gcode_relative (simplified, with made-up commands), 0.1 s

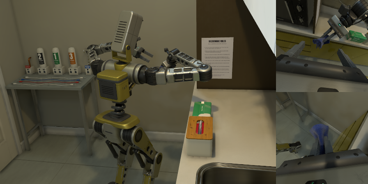R 382 -116 179, 42 57 -71, 90 -36 24, 16. L 352 0 260, 30 -81 -50, -94 -35 0, 110. Base. Camera -1406 -1183 881, 74 55 -38, 57 -82 -8

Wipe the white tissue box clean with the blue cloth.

T1 G91 G1 X0.0 Y0.0 Z0.0 A0.0 B0.0 C0.0 S8.8
M100 (base) -8.2 -0.1 2.8
